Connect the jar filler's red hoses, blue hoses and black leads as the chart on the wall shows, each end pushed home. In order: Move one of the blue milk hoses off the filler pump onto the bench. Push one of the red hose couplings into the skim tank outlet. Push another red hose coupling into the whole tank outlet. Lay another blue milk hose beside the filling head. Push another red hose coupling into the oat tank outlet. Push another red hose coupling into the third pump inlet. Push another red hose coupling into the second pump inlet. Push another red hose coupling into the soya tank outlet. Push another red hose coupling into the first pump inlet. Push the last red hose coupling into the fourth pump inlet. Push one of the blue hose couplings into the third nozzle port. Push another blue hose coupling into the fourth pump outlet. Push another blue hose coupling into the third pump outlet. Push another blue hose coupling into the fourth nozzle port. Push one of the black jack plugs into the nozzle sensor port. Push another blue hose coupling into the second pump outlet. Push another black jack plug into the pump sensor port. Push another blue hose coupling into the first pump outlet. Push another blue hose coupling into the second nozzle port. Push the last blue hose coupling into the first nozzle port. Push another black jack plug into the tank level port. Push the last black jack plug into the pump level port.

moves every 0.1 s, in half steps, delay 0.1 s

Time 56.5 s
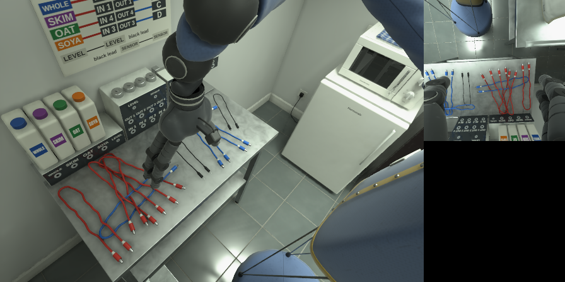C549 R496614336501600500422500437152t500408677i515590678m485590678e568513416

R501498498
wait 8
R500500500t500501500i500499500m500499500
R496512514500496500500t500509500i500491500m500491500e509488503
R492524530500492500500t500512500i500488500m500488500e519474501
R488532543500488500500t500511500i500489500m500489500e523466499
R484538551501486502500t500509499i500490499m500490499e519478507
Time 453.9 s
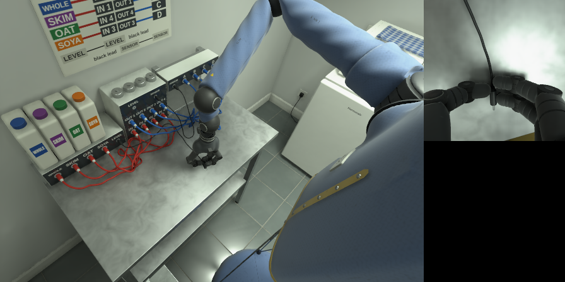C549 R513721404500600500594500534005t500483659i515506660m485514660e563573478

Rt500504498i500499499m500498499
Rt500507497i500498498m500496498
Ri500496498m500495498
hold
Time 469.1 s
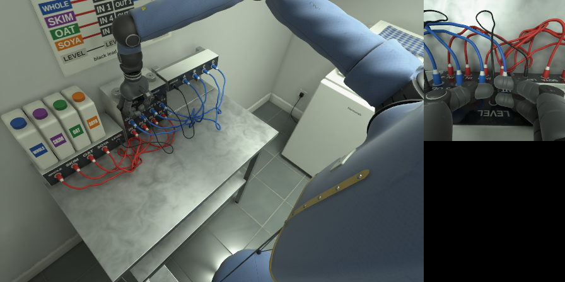C549 R442680435497600502428500430001t500487658i515508659m485513660e542556463

hold
hold
R495500504502494501500t500510495i500494497m500491496
R499500502505490503500
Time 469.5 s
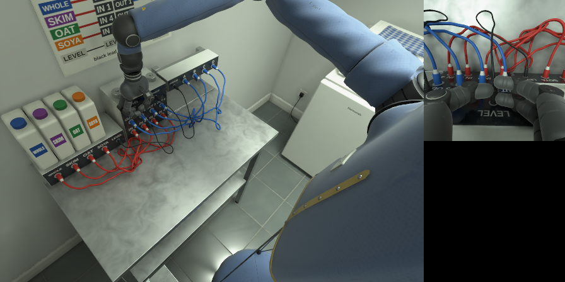C549 R442680435497600503429500430001t500487658i515508659m485513660e542556463

R495500506503492503500
R492498507t500511493i500493496m500490495
R490498509
hold
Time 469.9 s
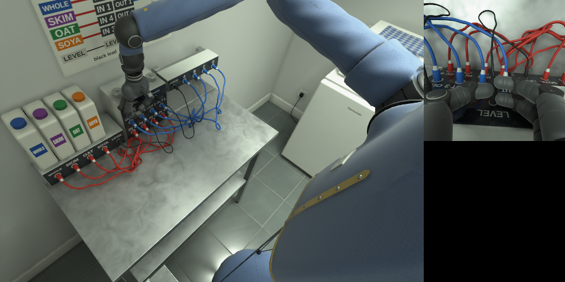C549 R442680436495600504432500426001t500487659i515508659m485513660e543555464

Rt500512493i500492496m500489495
hold
R492498507t500513492i500491495m500488494
R495498504t500508494i500495497m500492496
R499498498t500499498i500504499m500500498
R501498498t500491501i500511501m500507500
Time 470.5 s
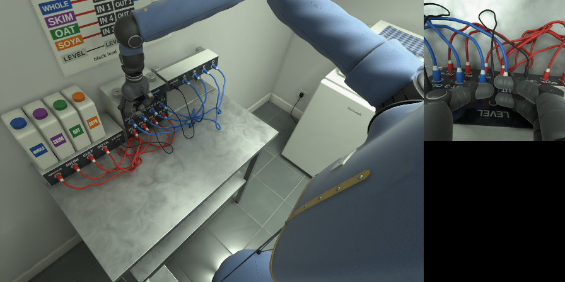C549 R442680436495600504432500426001t500487659i515508659m485513660e543556464

Rt500490501i500512501m500508500
Rt500490502i500511502m500508501
Rt500496500i500505501m500504501
Rt500500499i500501500m500501500
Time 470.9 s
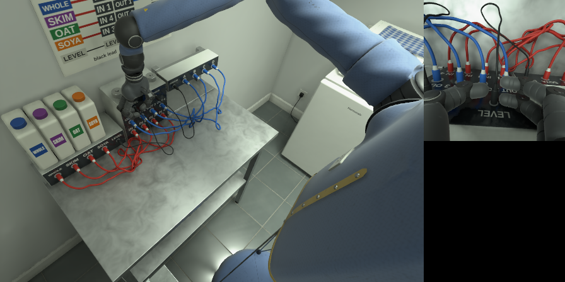C549 R442681436495600504432500426019t500478659i515519660m485520660e544555464

hold
Rt500501500
hold
hold
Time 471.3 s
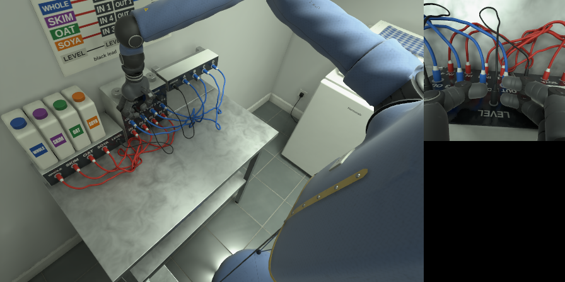C549 R443680436495600504432500426021t500478658i515521660m485521660e544555464

hold
hold
R506480492e499486496
R512460486
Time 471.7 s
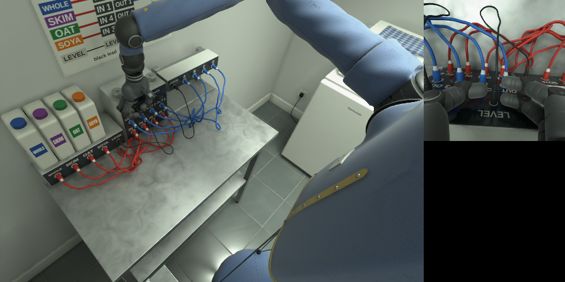C549 R443680436495600504432500426021t500478659i515521660m485521660e544555464

R529450470
R544448458
R551434449499500498500e525462507
R556424443496500495500e522424491
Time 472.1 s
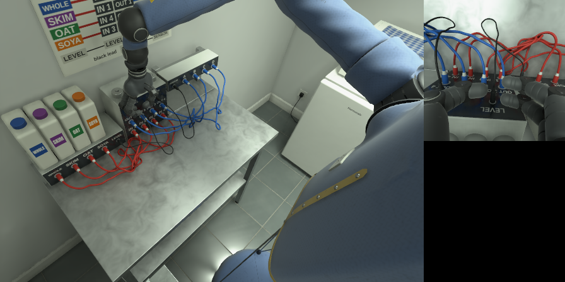C549 R448671430494600504432499426021t500478659i515521660m485521660e548548466

R556418443496500493500e524420489
R555416446496500493500e528440496
R549424449e527454498
R545432455496500495500e523434485
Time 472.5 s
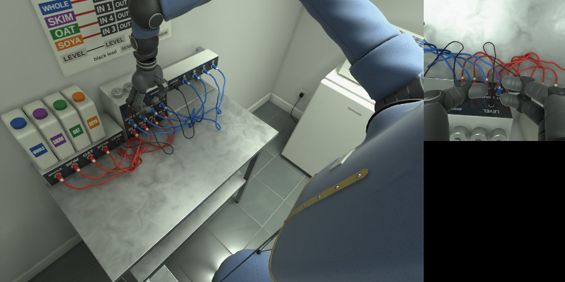C549 R460654419497600502432500427021t500478659i515521660m485521660e554533464

R534448467496500495500e515442481
R522464475496500495500e510470491
R512482484
hold
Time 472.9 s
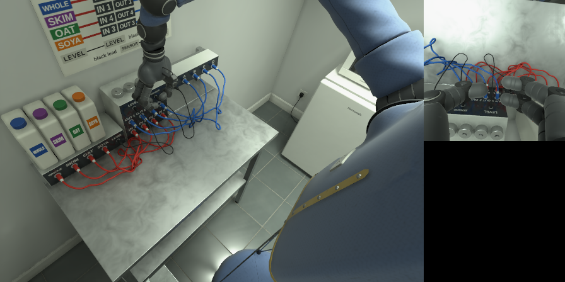C549 R468642411499600500432500427021t500478659i515521660m485521660e559521462

R501498498
hold
hold
R501496496
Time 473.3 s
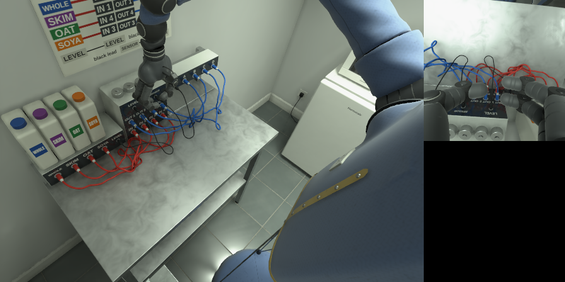C549 R468642411500600500432500427021t500478659i515521660m485521660e559521462

R501496496
R501496496
hold
hold
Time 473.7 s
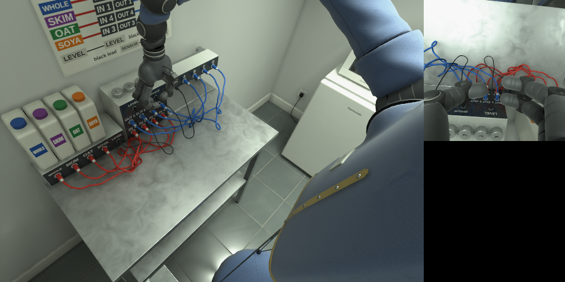C549 R468641411500600500432500427021t500478659i515521660m485521660e559521462

hold
hold
hold
hold
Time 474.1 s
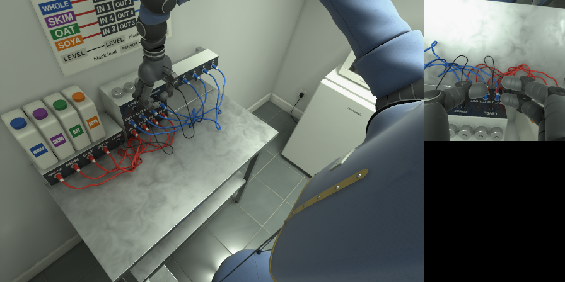C549 R468641411500600500432500427021t500478659i515521660m485521660e559521462

done
